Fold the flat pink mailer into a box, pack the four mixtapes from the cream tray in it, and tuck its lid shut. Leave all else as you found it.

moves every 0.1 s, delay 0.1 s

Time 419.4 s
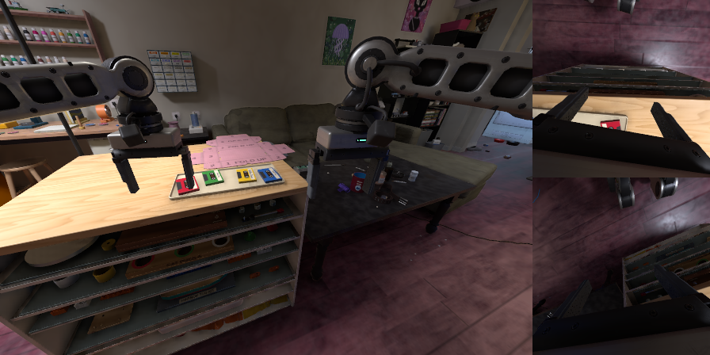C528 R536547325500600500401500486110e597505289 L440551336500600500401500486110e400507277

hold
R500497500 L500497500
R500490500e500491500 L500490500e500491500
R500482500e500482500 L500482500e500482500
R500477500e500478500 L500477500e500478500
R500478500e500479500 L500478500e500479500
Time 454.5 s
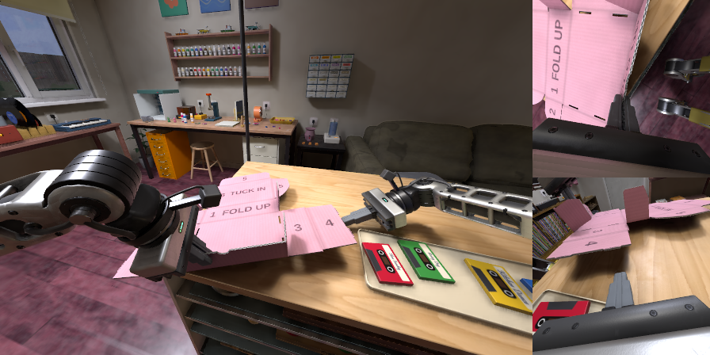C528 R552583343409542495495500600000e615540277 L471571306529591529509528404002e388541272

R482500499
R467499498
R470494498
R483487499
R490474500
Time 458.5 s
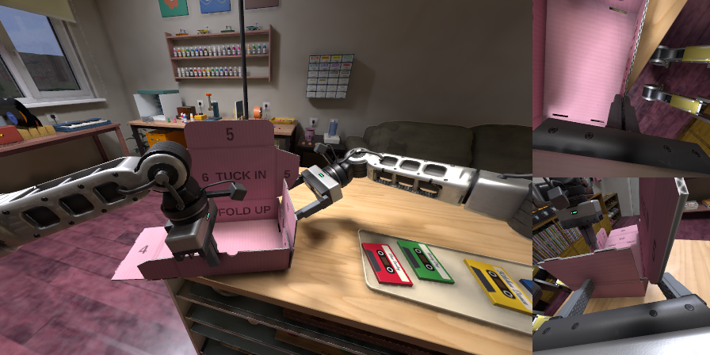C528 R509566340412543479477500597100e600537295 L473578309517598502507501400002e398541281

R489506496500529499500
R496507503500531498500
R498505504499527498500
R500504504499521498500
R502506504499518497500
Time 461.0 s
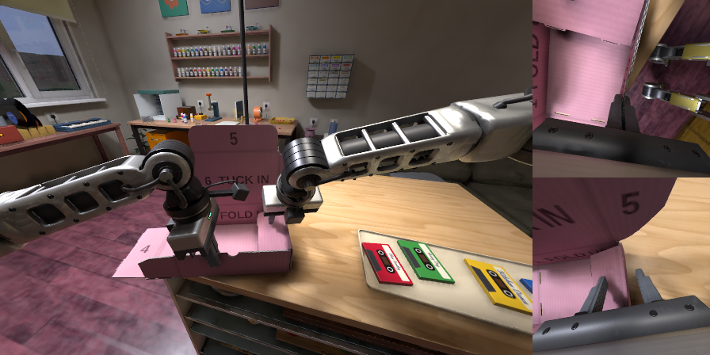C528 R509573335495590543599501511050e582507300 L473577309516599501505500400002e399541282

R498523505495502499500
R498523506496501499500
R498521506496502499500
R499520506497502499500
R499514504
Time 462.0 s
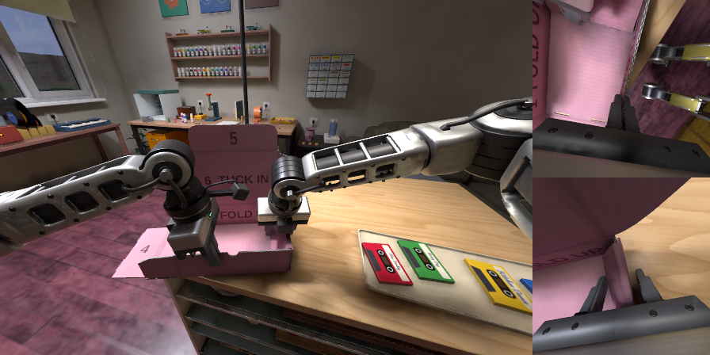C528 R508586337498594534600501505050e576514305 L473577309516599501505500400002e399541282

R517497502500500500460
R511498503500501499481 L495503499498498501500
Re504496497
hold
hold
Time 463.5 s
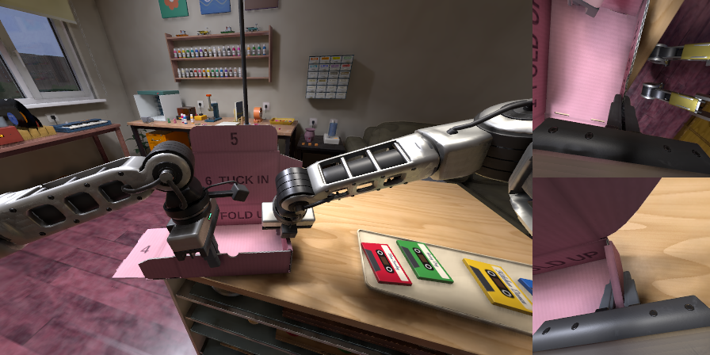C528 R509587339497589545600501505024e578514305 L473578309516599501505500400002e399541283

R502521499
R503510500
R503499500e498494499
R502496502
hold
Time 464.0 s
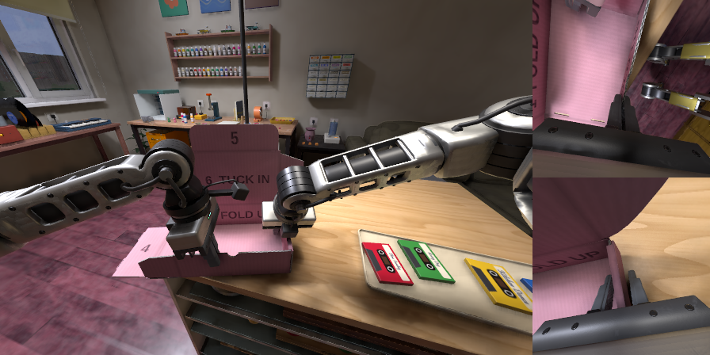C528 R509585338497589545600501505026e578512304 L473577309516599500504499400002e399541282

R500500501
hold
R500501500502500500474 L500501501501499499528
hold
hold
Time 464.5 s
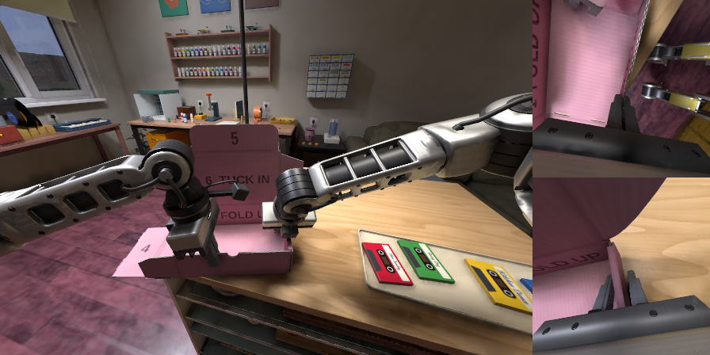C528 R510585339498587549600500505010e578512304 L473577309516599501504500400017e399541282

hold
L500497500
L501482496503500500500
L499467490505499500500
R500502502502498500500 L486471483504498498500
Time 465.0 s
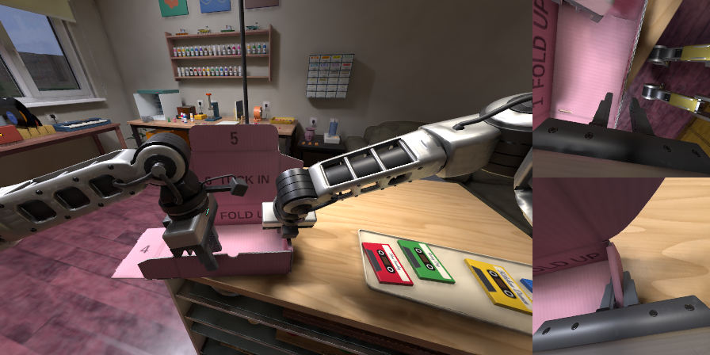C528 R510585338498587549600500505009e578512304 L473572308517598504505503400030e399539282

R501502504502497500500 L473484479502497494470
R501502505502497500500 L467499479501493484500
R502502506502497500500 L468509481501489475500
R502502506502497500500 L469516483502488471500
R502502505502497500500 L471519486503488471500
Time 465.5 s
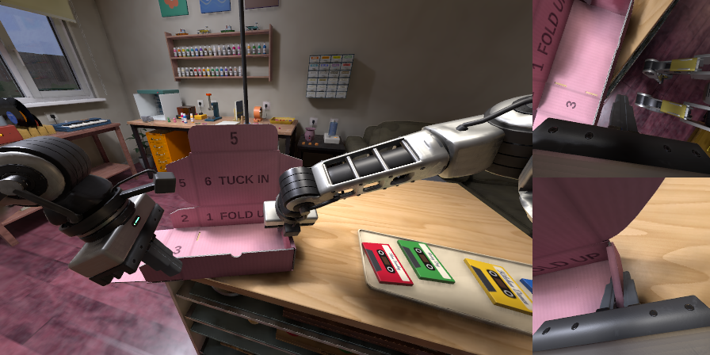C528 R510585340495587548600500509009e580512303 L459569297543590512519504402000e380542261

R501502505502497500500 L475524495503491477500
R502502505502497500500 L480528507503495484500
R502502505 L484521520502500491500
L486508529501503497500
L495500534500506499500
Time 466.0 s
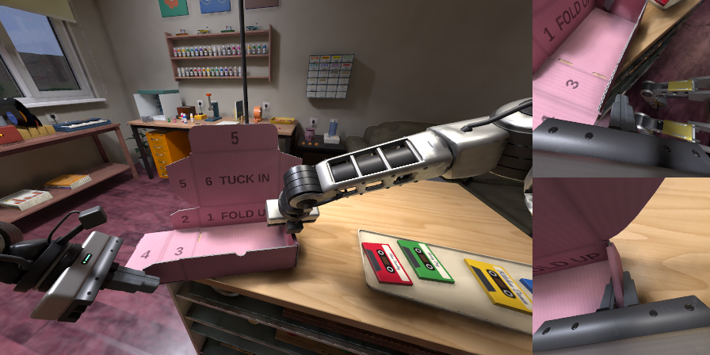C528 R511585342494587548599500513009e581512303 L447580300567571520529500404000e369543229

L505498535500508500500e511515542
L516498532500509501500
L526498526500508501500
L533499516501505500500
R499502500 L536500506
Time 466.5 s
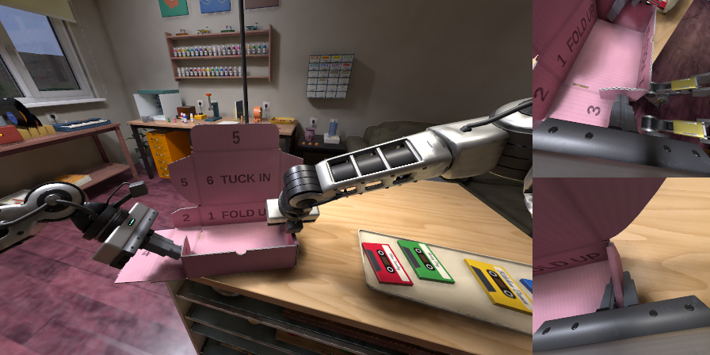C528 R511585342494587548599500512009e581512303 L454579316570571510515500401000e376551250

L533500494500500500500
L529501486
L520502484
L512501488
L495497504500500497500
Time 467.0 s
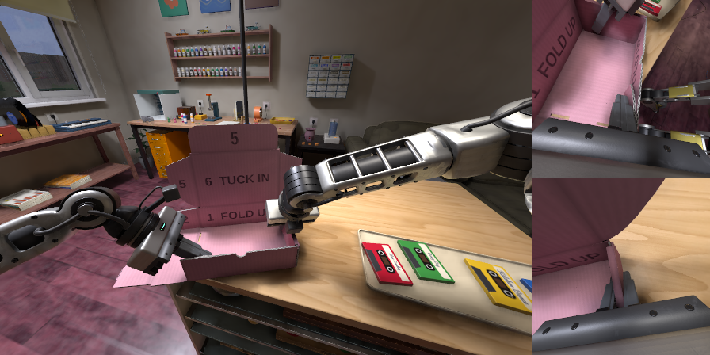C528 R511585342493587548599500514009e581512303 L469580312570571510514500401000e380553257

L478493522501500495500
L463493529501500494500
L457496525501500494500
L453498521501500495500
L452499518501500495500
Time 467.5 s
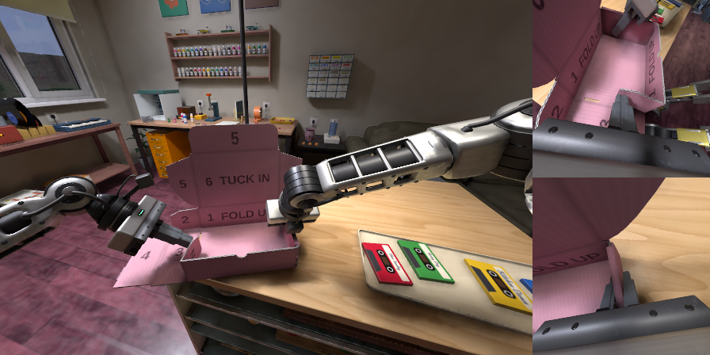C528 R511585342494587548599500514009e581512303 L453577322576564511514500401000e378554254

L454500519501500495500
L456502523501501495500
L464502530500503496500
L472502537500504496500
L482503539500504497500
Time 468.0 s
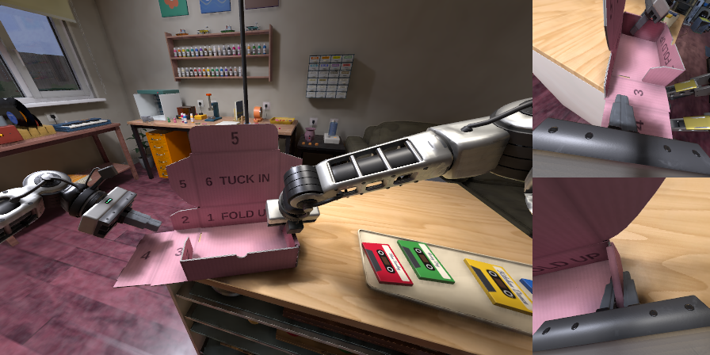C528 R511585342494587548599500514009e581512303 L430577336582557509511500401000e380554257

L491503536501504498500
L503503527501503499500
L514504517500502500500
L528506508
L540507501
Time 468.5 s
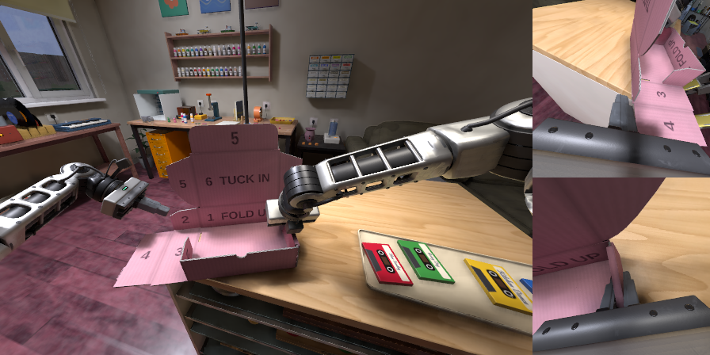C528 R511585342494587548599500513009e581512303 L431579350585553504505500400000e394552276

L530505488500498502500
L510500476500496504500
L502498470499493507500e468496465
L508498471498490510500e471492465
L516498475498487509500
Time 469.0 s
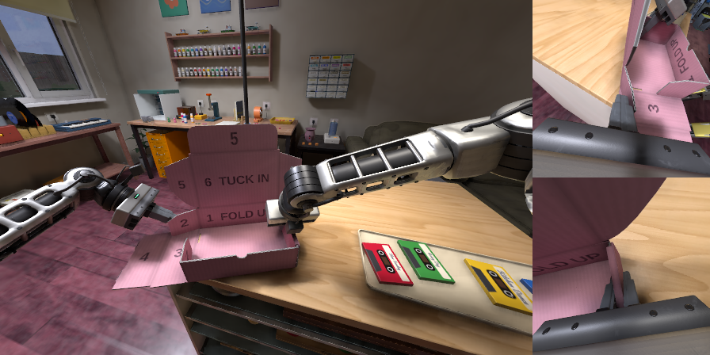C528 R511585342493587548599500515009e581512303 L441580340579560510513500401000e386555266

L521499479498484507500
L526499486498483504500
L530499493499482501500
L531500502500480500500
L531500509500478499500
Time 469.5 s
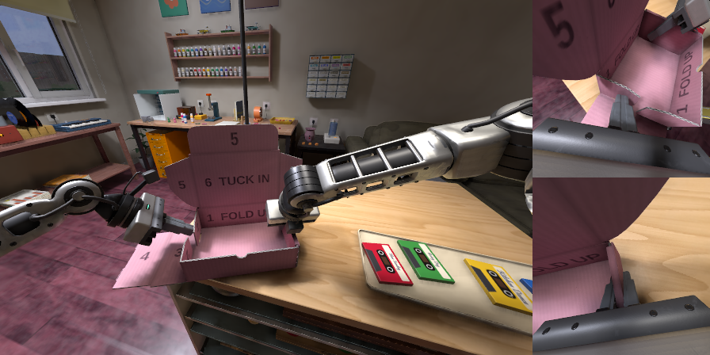C528 R511585342493587548599500514009e581512303 L454579332566568532544500410000e378552255

L526500515500480499500
L519500520500483499500
L512501519500489500500
L507501514500495500500
L502501508
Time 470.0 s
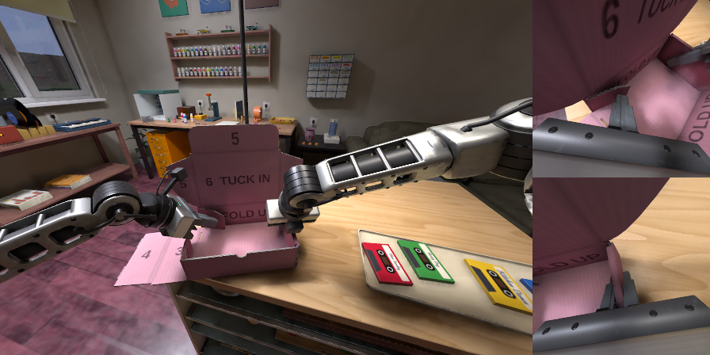C528 R511585342494587548599500513009e581512303 L465580341554567550568500426000e383553263

hold
L500500501
hold
L500499500
L496488488500504499500
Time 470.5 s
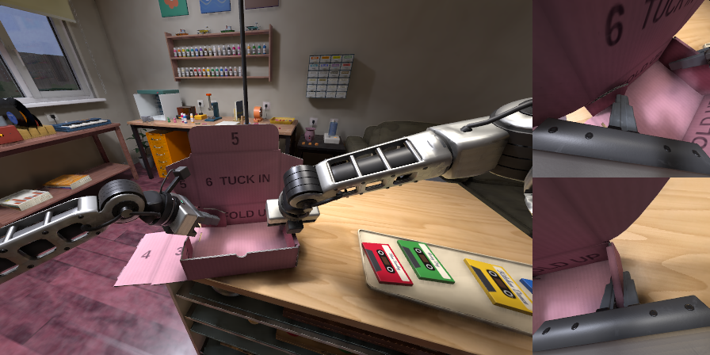C528 R511585342494587548599500513009e581512303 L465580342554567551568500427000e384553264

L492474474501510498500
L488470469502511498500
L486475472501509499500
L479483478500507499500
L470491484
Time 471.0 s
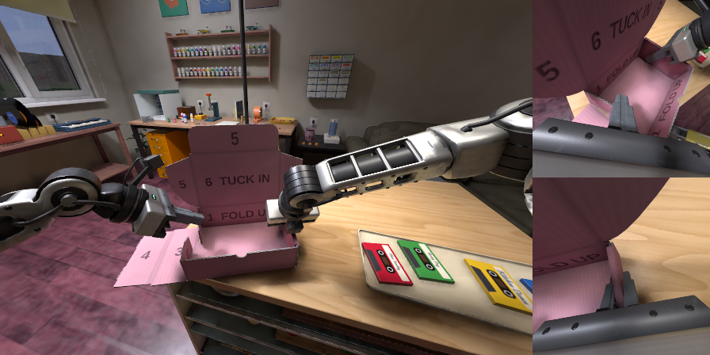C528 R511585342494587548599500513009e581512303 L460568329563565543557500418000e378548256

L461499490494497495500
L455505494487490489500
L455509498481484484500
L461511501477480481500
R499502504 L465511503476478480500
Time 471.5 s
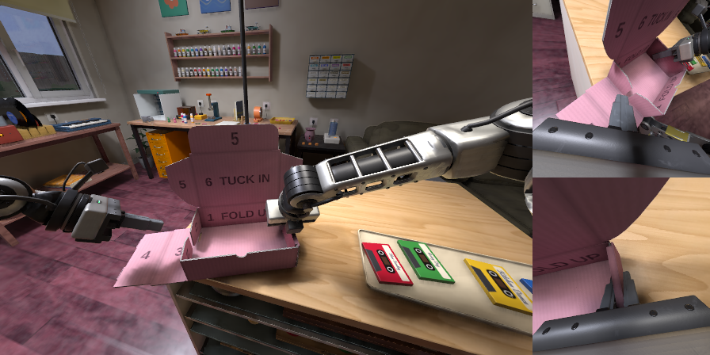C528 R511585342494587548599500513009e581512303 L438569325568562540566472431000e371545239

R499502508 L465511503475478479500
R498502511 L465511503475478479500
R498502512 L466511503475479480500
R498502512 L468513502477480481500
R498502512 L471516502480482483500
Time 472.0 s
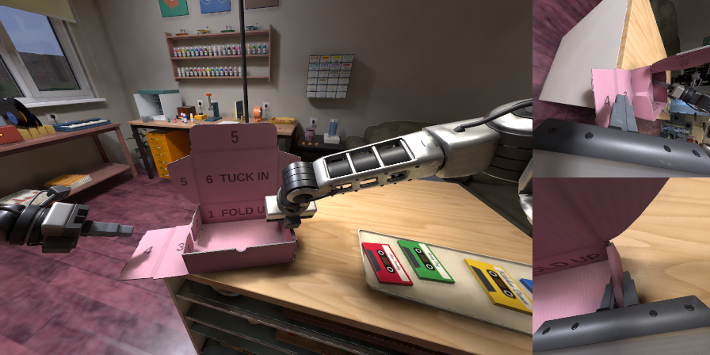C528 R510585346494587548599500513009e580513304 L419575327574553542563424484000e370545232

R498502511 L482523502487488489500
R499502511 L493528501493494495500
R499502508501500503500 L499521501
R500501504501500506500 L500509501
R501501502501500507500
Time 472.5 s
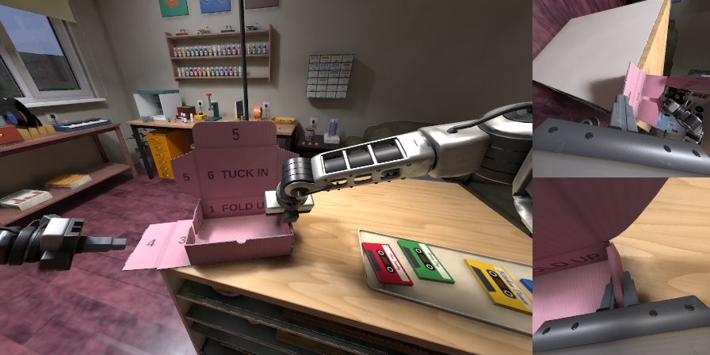C528 R510585350492587548599502513009e579514304 L412585327574550545552415508000e370547231

R501501502501499507500 L502500500500500500500
R500501502501499505500 L516500502e500498503
R500502501 L533499505
R499502501502500498500 L530494505
R499502500502500495500 L516489502
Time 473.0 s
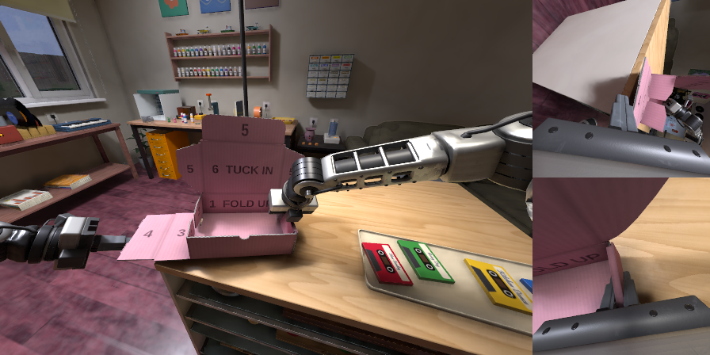C528 R510585351485587547599510513009e584516303 L421585329574550544552415507000e370547233

R498502500503500494500 L508486501
R498502500502500495500e488494503 L508485501
R498502500502500497500 L512482502500500499500
L517478503500500497510
L523477503501501495500
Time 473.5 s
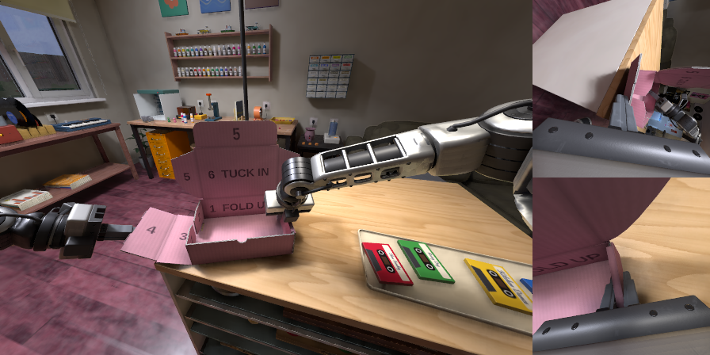C528 R510585351494587548599500513009e579513304 L426576329574549545552415508000e370546234

L528481504502501493525
L530488504501500492500
L529492505501500492515
L530497505501500493500
L531500505501500496500
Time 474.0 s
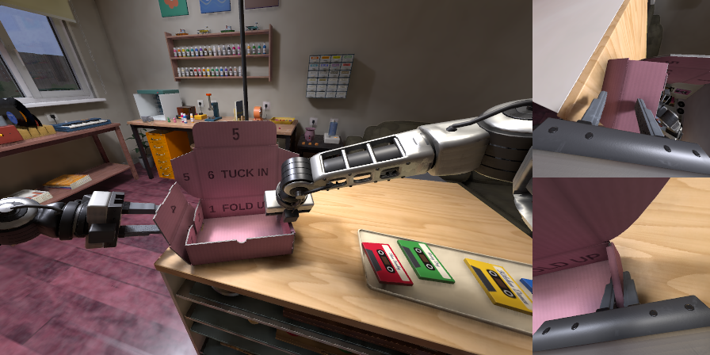C528 R510585351493587548599500513009e579513304 L441569331581538545540409506050e371547238

L531503504500500502500
L530506504499500510500
L523507503497500520500
L514507501495501530500
L509507501494500535500e513472537
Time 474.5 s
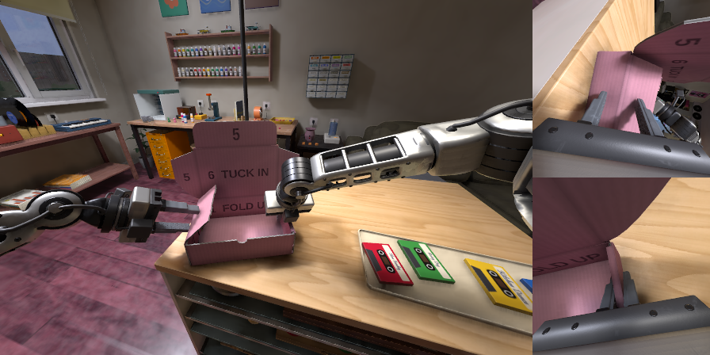C528 R510585351493587548599500514009e579513304 L455571333572554544556418508050e374547248

L506508501495500536500e519471541
L504510501495500537500e524475542
L502512501494500537500e530478543
L501513501494499536500e538478544
L499515501495499536500e542480541
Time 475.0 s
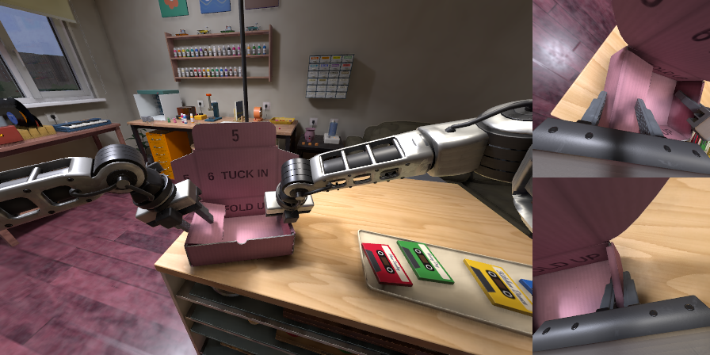C528 R510585351493587548599500514009e579514304 L458576334522590537595471513050e385533269

L497516506496500525500
L495518512498500511500
L492521516
R499502501502499500500 L493520517
L496513512
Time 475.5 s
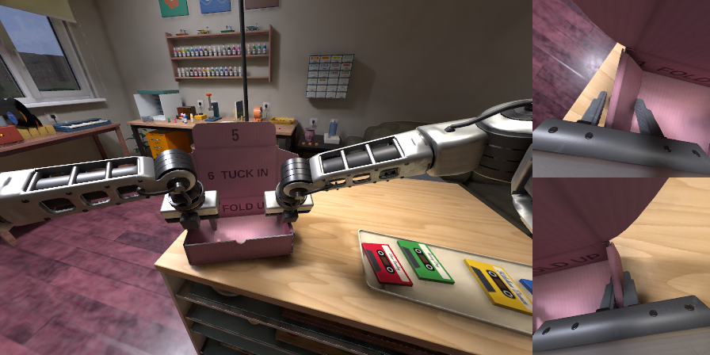C528 R510585351494587548599500512009e579513304 L456584339495594534599500514050e398530282

L498506505
hold
hold
L487499499500500500495
L477498497500500500460
L482497498500499500460
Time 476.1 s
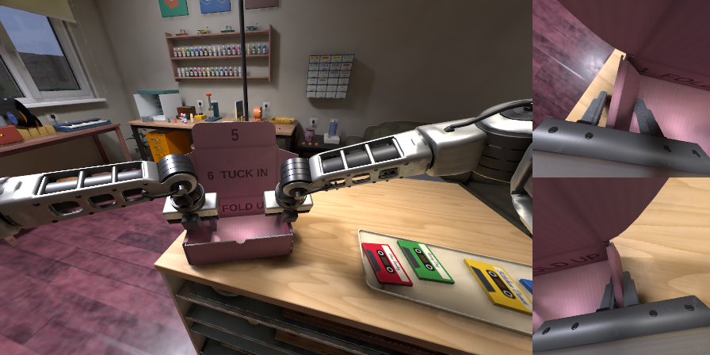C528 R509585351493587548599501513009e578513304 L454586341495594534599500513045e397531281

L488498499500499501482
L494496501
hold
R507503502
hold
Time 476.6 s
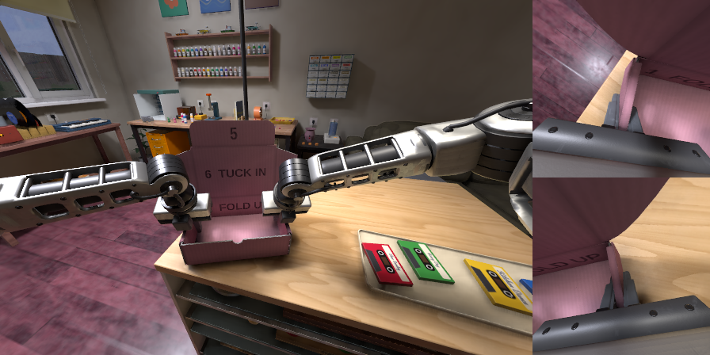C528 R508585350491587549599502513009e578513304 L451586340494594534599502513008e395531280

hold
L500500502504499498509
L505502503509499499500
L505507503511500500500
L504511502510500501509
L502516501508500501500
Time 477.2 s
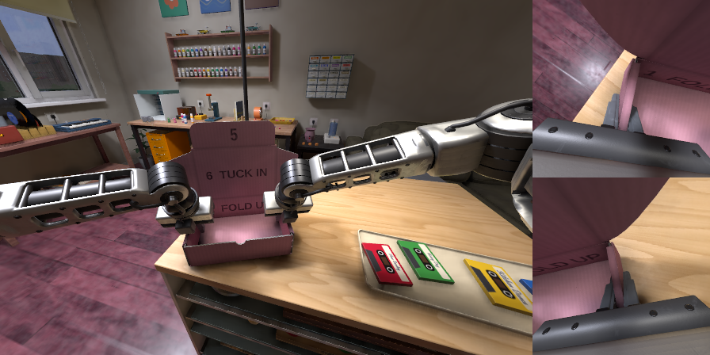C528 R509585351493587550599500514009e578513304 L452587341494591542599500514010e395532279

L502521500508500501500
L501522500
L501522500508500502516
hold
L500519500
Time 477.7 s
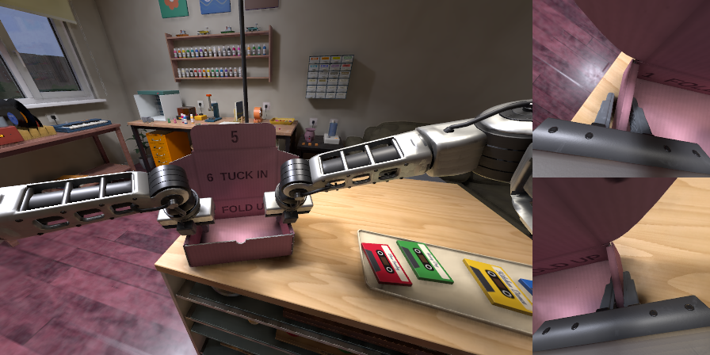C528 R509585351493587548599500514009e578514305 L453587342495590543599499513026e395533280

L500508500
L500497500e499496498
L499496502
L500498502
L500500501
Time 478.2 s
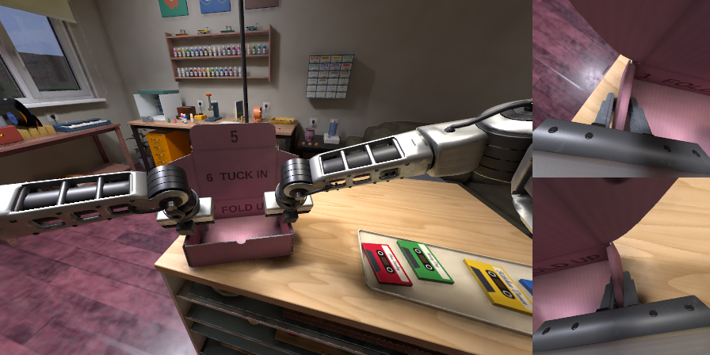C528 R509585350493587548599500514009e579514304 L453586341494588547599500514026e395532279

hold
R501502502502501500521
hold
hold
hold
hold
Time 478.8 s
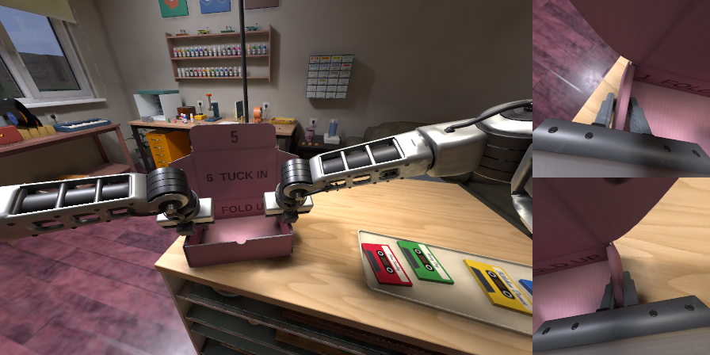C528 R509586350493587548599500514009e579514304 L453585342493587549599500514026e394532279

hold
R500498500 L500500499
R501477496 L501491497
R502455492 L501480496501500500500
R504452490500497500500 L501473495
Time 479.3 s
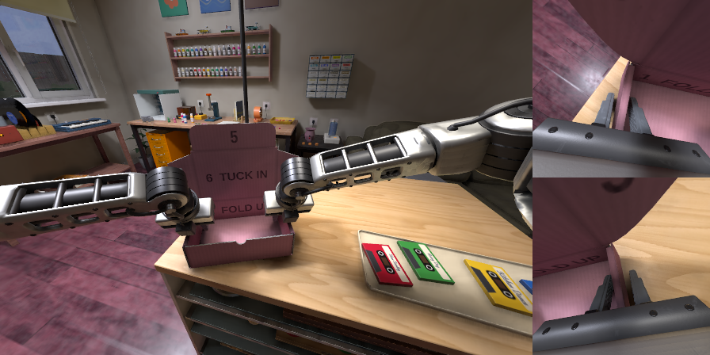C528 R510582350494587549599500514030e579512303 L453584341493587548599500514026e394531278

R508466490498491499500 L501473495
R518480489497482498500 L501475495
R528489488496472497500 L500477495
R534495487495465496500 L499482496499502500500
R537499486494461495500 L497487496498503500514
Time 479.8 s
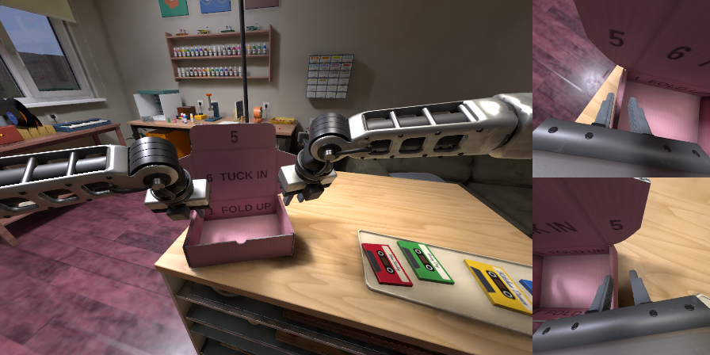C528 R518565344484589543592498539030e593508294 L453570338493587549599500514026e393525277

R539501485494458494500 L495489496498503501500
R541502484495456493500 L494490495498505501500
R543504483497455492540 L492491494496507501500
R545507482499453492540e518510479 L488491493495509501500
R547510483501452491540 L484490491494512501500e488495485
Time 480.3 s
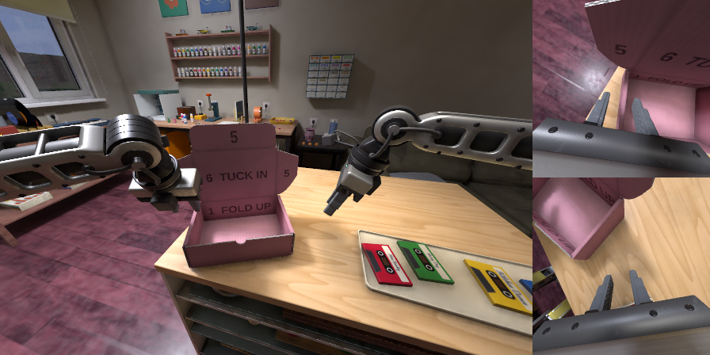C528 R539565335471594515538497592032e611518281 L450564335496589546600501505040e391523274

R546511483503452491521 L481490489492515501500
R545513483504452490500 L480489488491517502500
R544514483505452490500 L479490488491517502500
R543515483505452491500 L478490488491517502500
R543514484505452491500 L479489488492517502500
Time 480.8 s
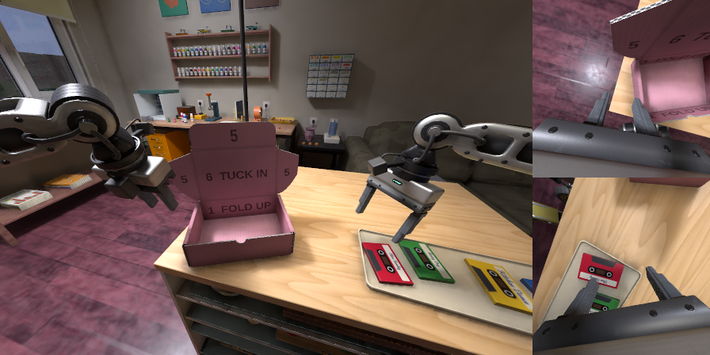C528 R564571325482598498451493587084e619524270 L440558330505595532597503477040e384521266

R545514484506452491500 L479489488492517502500
R547515482506452491500 L478489488491517502500
R536512486504463493500 L484491490493513501500
R517506493501482496500 L492496495496506501500
hold
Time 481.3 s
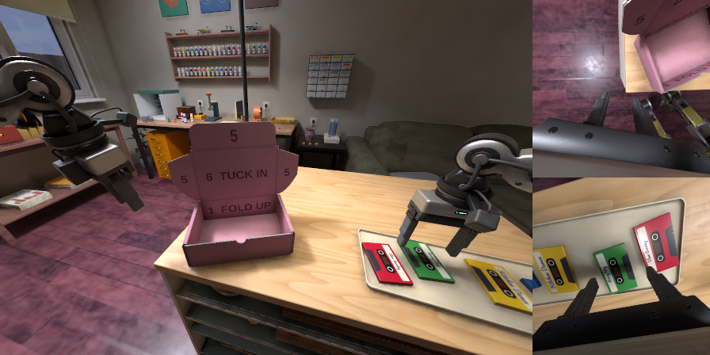C528 R587578316499600500402499521084e625532255 L429552323509598516586500449040e381520262

L500501501500500500500
hold
hold
R501510500500500500496
R501519500
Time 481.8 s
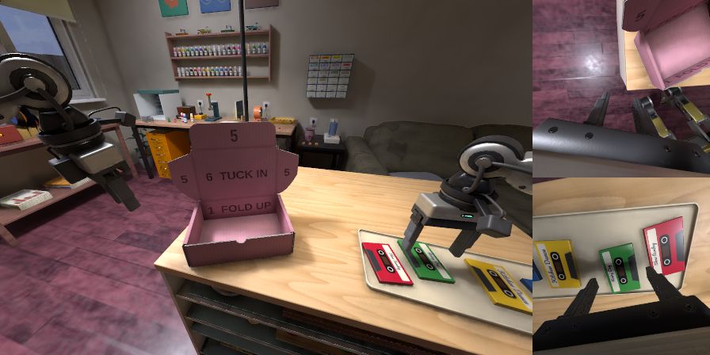C528 R588579316500600500401500517084e625532255 L429552323509599514585500448040e381520262

R501521500
R500517500
R500510500
R500503500500500500497
hold
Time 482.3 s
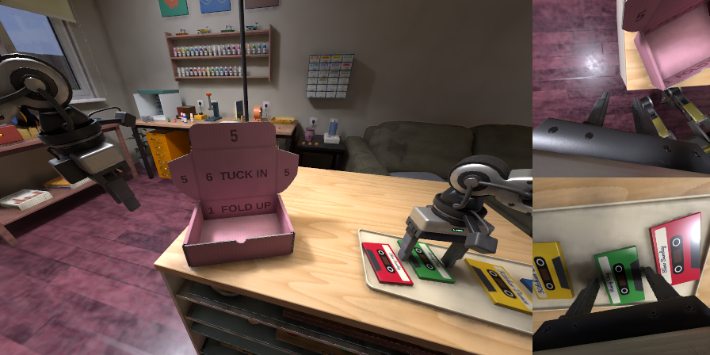C528 R588587316500600500401500517080e625533254 L429552323509599514585500448040e381520262

R500500500500500500497
hold
R500500500500500500497
hold
R500500500500500500497
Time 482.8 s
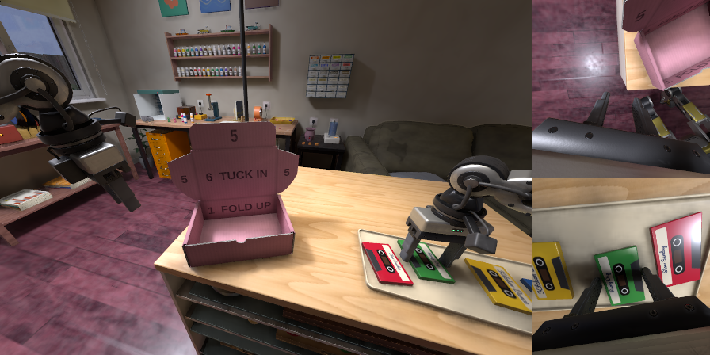C528 R588587316500600500401500517071e625533254 L429552323509599514585500448040e381520262

hold
R500500500500500500497
hold
R500500500500500500497
hold
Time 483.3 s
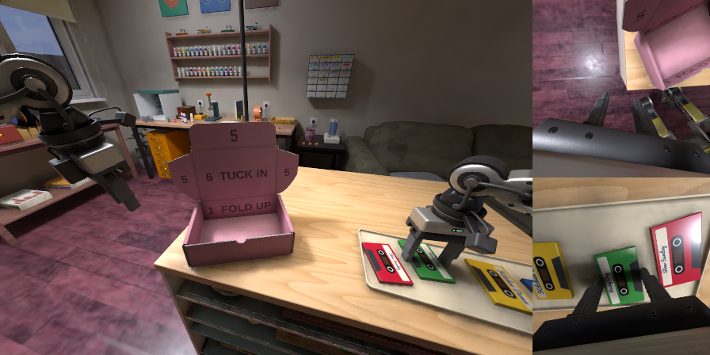C528 R588587316500600500401500517065e625533254 L429552323509599514585500448040e381520262

R500500500500500500497
hold
R500496500500500500497
R499478500
R497460501501500500497
R490460502
